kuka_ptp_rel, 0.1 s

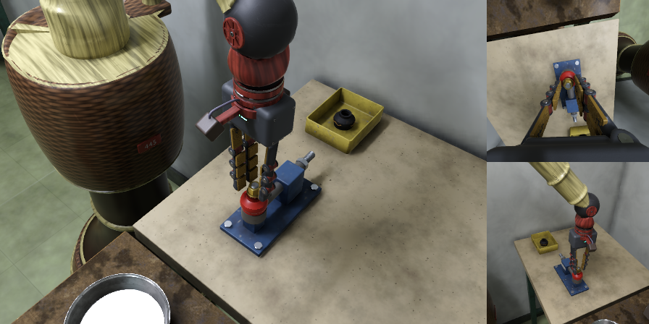R joints 1 8 34 95 0 43 -93, 558 -5 128, 0 0 -100, -100 -4 0, 30. Torso joints 269. Camera 886 -322 665, -51 45 -73, 66 75 0

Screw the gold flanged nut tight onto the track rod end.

PTP_REL {A1 -0.01, A2 0.03, A3 -0.02, A4 -0.02, A5 -0.02, A6 0.10, A7 -11.95}
